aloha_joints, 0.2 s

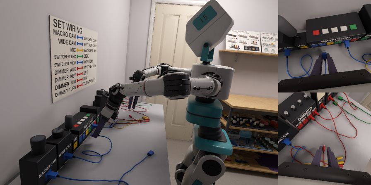R joints 92 1 -97 76 77 -94 123, 515 -5 80, 23 -25 -94, -73 -68 0, 22. L joints 105 67 -119 101 73 -57 52, 547 405 55, 41 8 -91, 20 -98 0, 19. Torso joints 374. Base. Camera 146 1069 468, 28 -93 -23, -95 -31 9
[1.830, 1.168, -2.081, 1.758, 1.273, -0.992, 0.907, 0.15, 1.604, 0.009, -1.695, 1.330, 1.341, -1.648, 2.142, 0.17, 0.374, 0.000, 0.000, 0.000]

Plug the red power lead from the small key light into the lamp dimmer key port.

[1.811, 1.153, -2.079, 1.730, 1.272, -0.970, 0.900, 0.00, 1.604, 0.010, -1.695, 1.329, 1.341, -1.648, 2.141, 0.17, 0.374, 0.000, 0.000, 0.001]
